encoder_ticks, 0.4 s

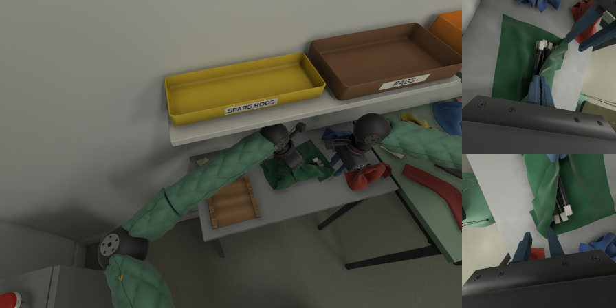R joints 84 53 -79 115 94 -91 -29, 694 -208 58, -4 13 -99, 100 2 -4, 30. L joints 79 29 -76 102 97 -71 -7, 743 -88 59, -8 -53 -84, -96 -18 21, 2. Torso joints 452. Base. Camera 417 211 748, 52 -9 -85, -21 -98 -3
3002,2650,1149,3357,3119,1009,1717,30,2949,2383,1181,3208,3157,1240,1971,2,452,0,0,2048

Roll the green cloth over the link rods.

2999,2640,1149,3363,3108,1000,1608,30,2949,2383,1182,3207,3157,1240,1970,0,452,0,0,2048
